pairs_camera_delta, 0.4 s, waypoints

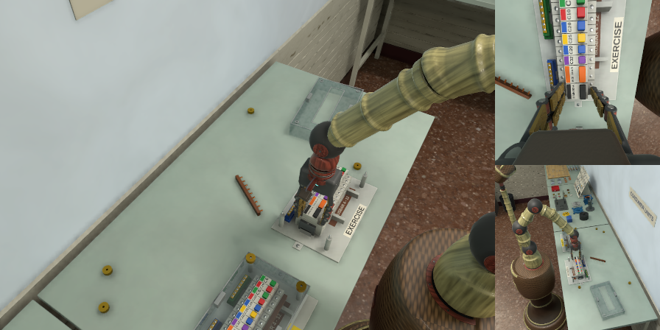R 175 130 1092, -1 67 75, 85 40 -35, 57. Base. Camera 975, 0 -67 -74

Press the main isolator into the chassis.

position x=+2 y=+1 z=+5 rotation rx=+0.1 ry=-0.1 rz=+0.1 grip=-1 | base forward=+0 left=+0 turn_left=+0.0
